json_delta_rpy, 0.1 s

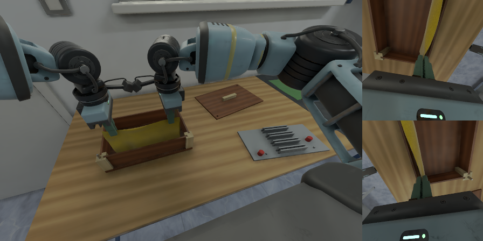R 505 -90 166, -1 0 -100, 100 0 -1, 2. L 507 95 168, -1 1 -100, -100 1 1, 2. Base. Head -18 45. Camera 187 -25 482, 67 -22 -71, -31 -95 0

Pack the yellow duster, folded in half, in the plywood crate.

{"right": {"position": {"x": 2.4, "y": -0.1, "z": -6.7}, "grip": 0.04}, "left": {"position": {"x": 1.2, "y": -0.6, "z": -6.5}, "grip": 0.04}}
